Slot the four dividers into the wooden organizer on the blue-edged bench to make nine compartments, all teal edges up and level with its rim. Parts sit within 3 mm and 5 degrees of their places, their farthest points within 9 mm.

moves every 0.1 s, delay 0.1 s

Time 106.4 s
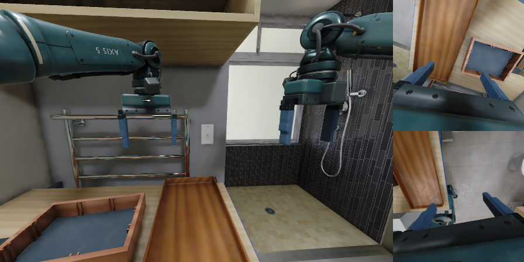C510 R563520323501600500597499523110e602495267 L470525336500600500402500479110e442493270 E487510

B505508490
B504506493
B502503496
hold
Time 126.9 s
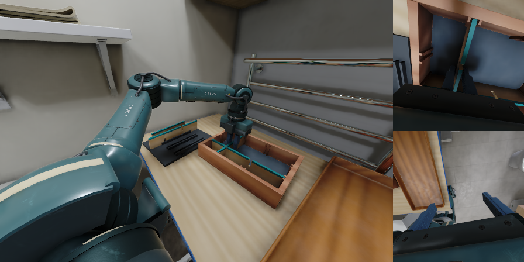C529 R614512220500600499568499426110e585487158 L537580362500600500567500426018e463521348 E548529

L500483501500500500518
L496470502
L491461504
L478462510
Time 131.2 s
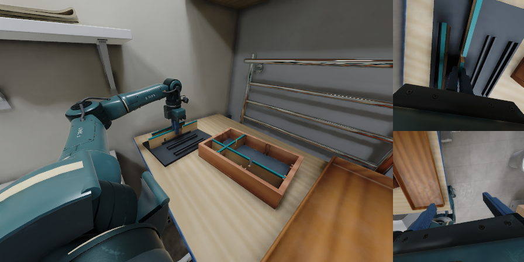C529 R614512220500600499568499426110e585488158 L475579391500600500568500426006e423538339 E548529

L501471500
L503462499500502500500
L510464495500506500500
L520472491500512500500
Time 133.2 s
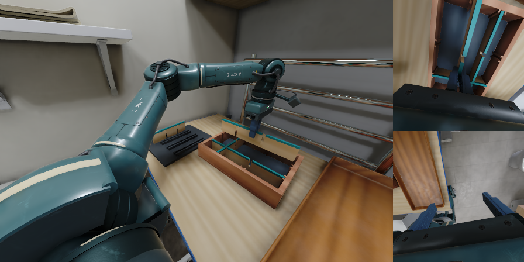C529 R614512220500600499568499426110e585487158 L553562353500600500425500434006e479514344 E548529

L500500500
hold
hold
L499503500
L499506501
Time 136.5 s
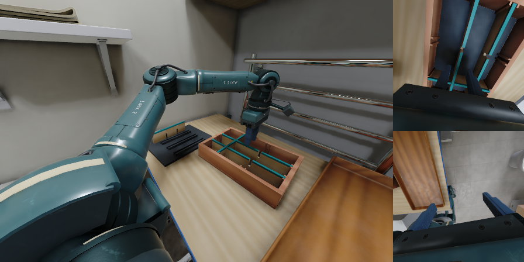C529 R614512220500600499568499426110e585487158 L549565356500600501431501427036e474515345 E548529

L454482524499475500500
L446492528499470500500
L442498529500468500500e453506499
L441499530500467500500
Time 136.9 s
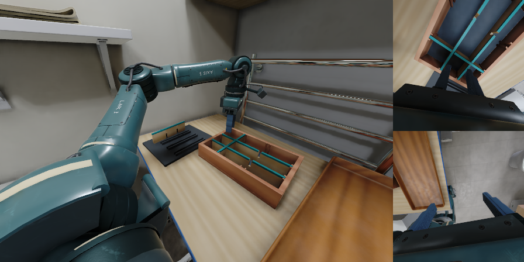C529 R614512220500600499568499426110e585488158 L527560367501600500467500406036e455517346 E548529

L442500529500468501500
L442501530500468501500
L441501530500467501500
L441500530500467500500
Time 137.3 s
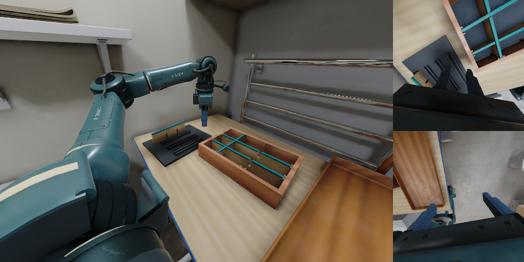C529 R614512220500600499568499426110e585488158 L502560380501600500514500401036e438524343 E548529

L441500531500467500500
L442500530500468501500e478512492
L447500527501471501500e483507493
L456500522501476501500e488507495
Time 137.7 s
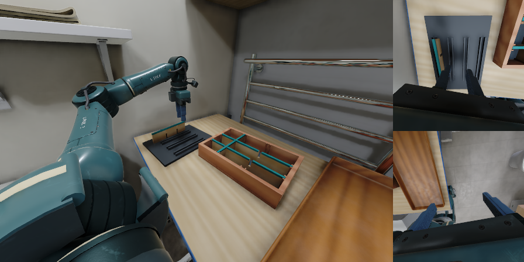C529 R614512220500600499568499426110e585487158 L478560392501600500557499418036e428529340 E548529

L469500517501482501500
L481500511500489501500
L492499505
hold
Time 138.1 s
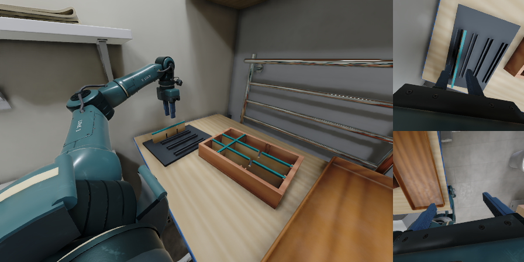C529 R614512220500600499568499426110e585487158 L468560397500600500571500430036e427531340 E548529

hold
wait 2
L499508498500500500486
L497517496
L496527496
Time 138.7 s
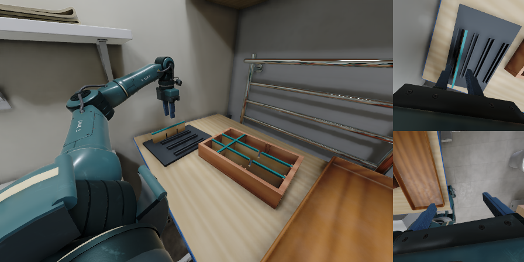C529 R614512220500600499568499426110e585488158 L468562396500600500571500429027e425533339 E548529

L497533497
L498533499
L499528499
L500519500
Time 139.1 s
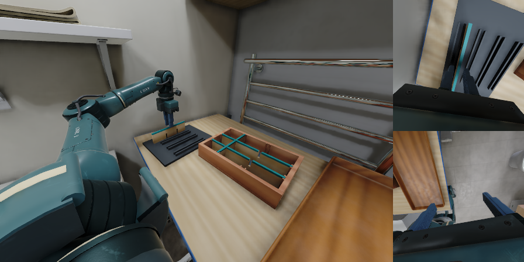C529 R614512220500600499568499426110e585487158 L467575396500600500571500430022e422538338 E548529

L500512500
L501506500
hold
L500500500
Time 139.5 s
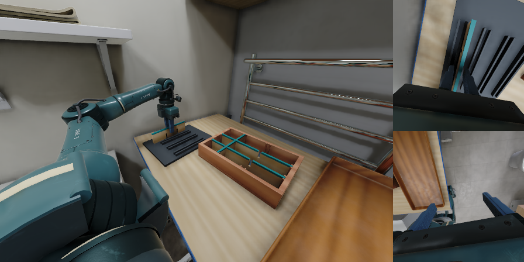C529 R614512220500600499568499426110e585488158 L467580396500600500571500429022e421539337 E548529

L500499500500500500478
hold
hold
hold
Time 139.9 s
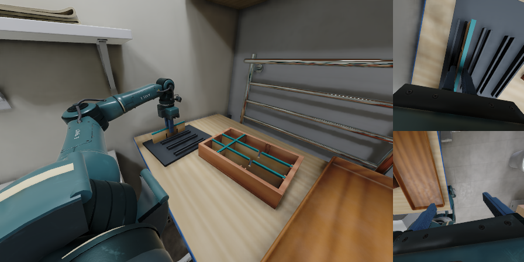C529 R614512220500600499568499426110e585488158 L467580395500600500571500430007e421539337 E548529

hold
hold
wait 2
L500493500
L500484500
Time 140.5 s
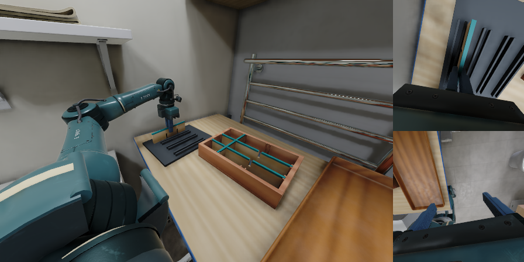C529 R614512220500600499568499426110e585487158 L467579395500600500571500430006e421539337 E548529

L501471500
L502462499500502500500
L509464495500510500500
L518472489500519500500e508485503
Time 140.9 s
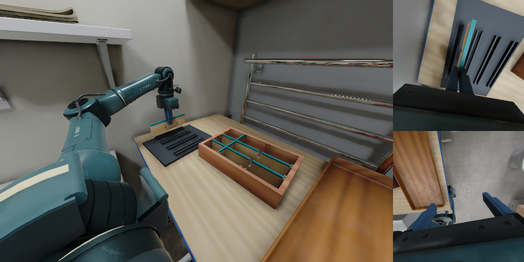C529 R614512220500600499568499426110e585487158 L469565395501600500566500425006e424535339 E548529

L530485482500531500500e507487502
L540493476500541500500e509489503
L546499472499548500500e513489505
L549499471499551500500e517486506
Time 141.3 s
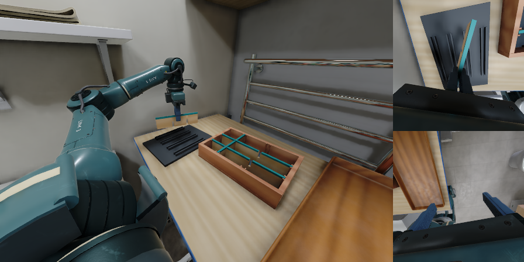C529 R614512220500600499568499426110e585488158 L484561385500600500517500402006e428529340 E548529

L550500470499553499500
L549500470499553499500
L549500470500552499500
L550500470500553500500e530485507
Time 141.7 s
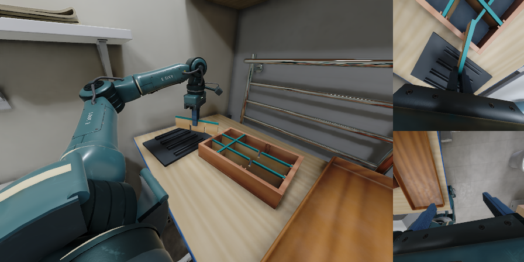C529 R614512220500600499568499426110e585487158 L505561372500600500443500418006e438524343 E548529

L550500470500552500500e533484506
L550500470499552500500e536485505
L549499470499552499500e538487504
L549499471500552499500e540489502
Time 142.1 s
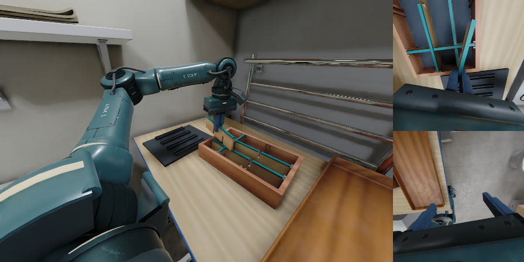C529 R614512220500600499568499426110e585488158 L526561359500600500402500480006e453517346 E548529

L549499471500552499500e543492501
L549500471500552500500e544494499
L544502473500547500500e541498498
L538503477500540500500e536499496
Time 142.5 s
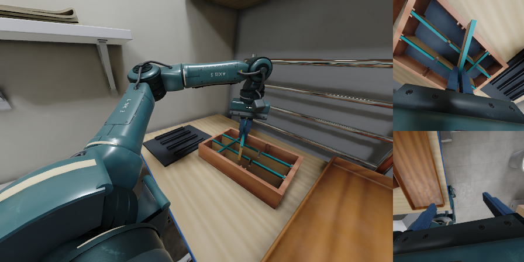C529 R614512220500600499568499426110e585488158 L546561347500600500414500552006e472515345 E548529

L526503484499528499500
L516502490499517499500
L507501496500508500500
hold
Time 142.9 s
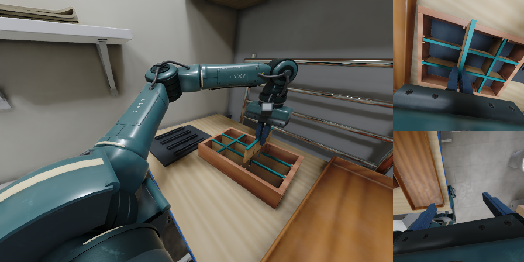C529 R614512220500600499568499426110e585487158 L554562342500600499433500574006e479515344 E548529

hold
hold
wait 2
L500503500
L500506500500500499500
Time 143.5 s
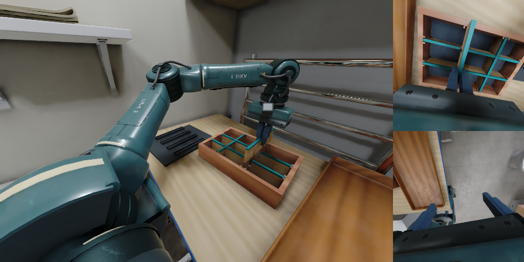C529 R614512220500600499568499426110e585487158 L554562342500600500433500574006e479515344 E548529

L500509500
L500510500
L500510500
L500509500
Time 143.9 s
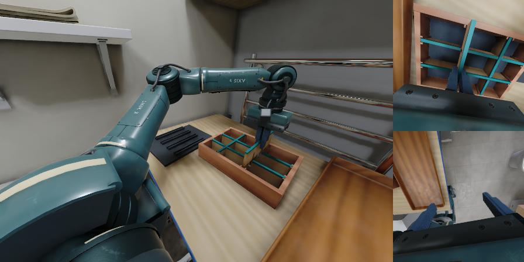C529 R614512220500600499568499426110e585487158 L554566342501600500433501574006e479517345 E548529

L500509500
L500511500
L500516500
L500520499
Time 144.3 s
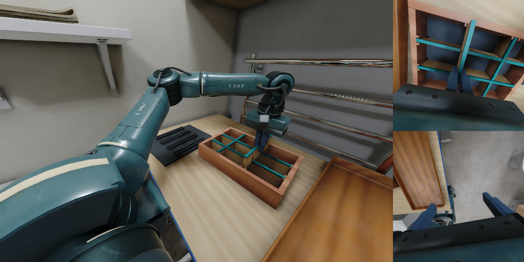C529 R614512220500600499568499426110e585487158 L555571342501600500433501574006e479519346 E548529

L500522499
L499522500e500506502
L499520500
L500514500
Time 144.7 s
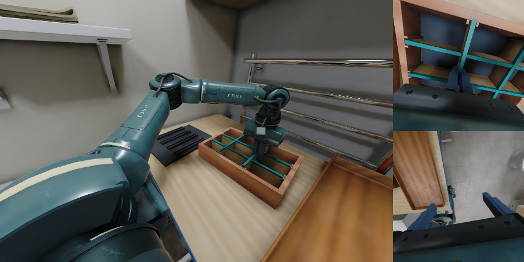C529 R614512220500600499568499426110e585487158 L555580342501600500433501574006e479522347 E548529

L500509500
L500508500
hold
hold
L500505500500500500510
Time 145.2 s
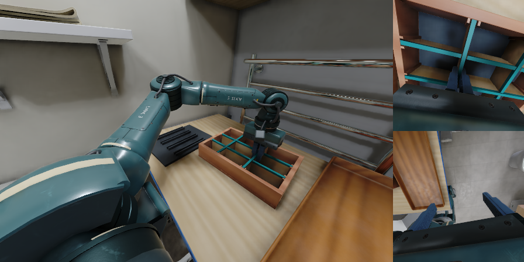C529 R614512220500600500568499426110e585488158 L555580343501600500433501574006e479522347 E548529

L500501500500500500512
L500497500
L500495500
L500492500
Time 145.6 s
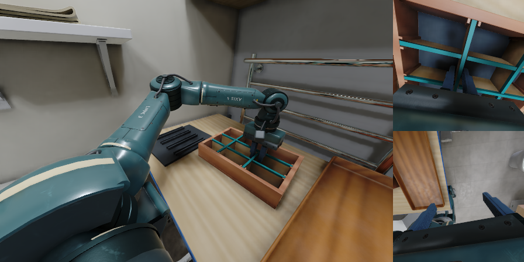C529 R614512220500600500568499426110e585487158 L554580342501600500433501574018e479522347 E548529

L501485500500500500540
L500471500500500500540
L497460498500500500533
L491455493e492480494
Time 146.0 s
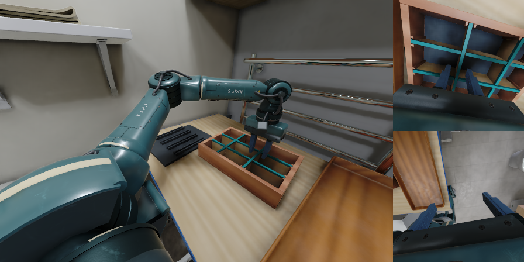C529 R614512220500600499568499426110e585487158 L554569342501600500433501574045e478518346 E548529

L483456487e486479494
L476465481
L472474478
L477486482
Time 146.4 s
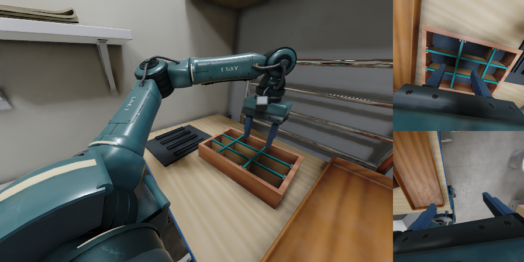C529 R614512220500600499568499426110e585488158 L545554335501600500433501574060e470512344 E548529

L485493488
L493499494
hold
hold
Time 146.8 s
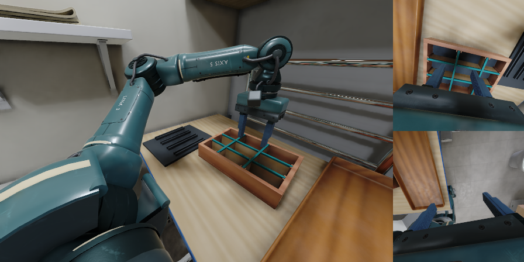C529 R614512220500600499568499426110e585488158 L541553331501600500433501574060e467511344 E548529

hold
hold
hold
hold
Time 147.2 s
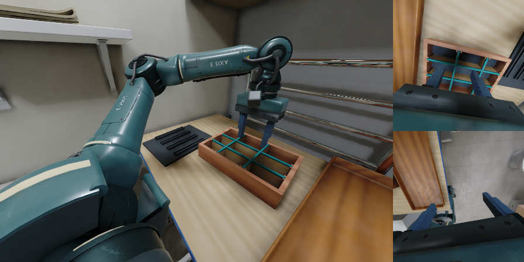C529 R614512220500600499568499426110e585488158 L541553331501600500433501574060e467511344 E548529

hold
hold
hold
hold
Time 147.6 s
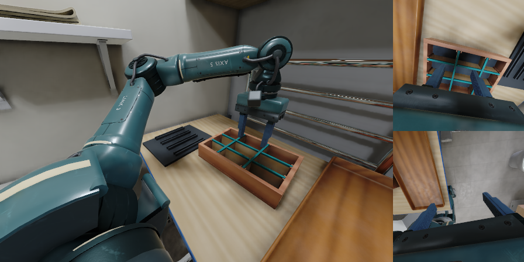C529 R614512220500600499568499426110e585488158 L541553331501600500433501574060e467511344 E548529

done
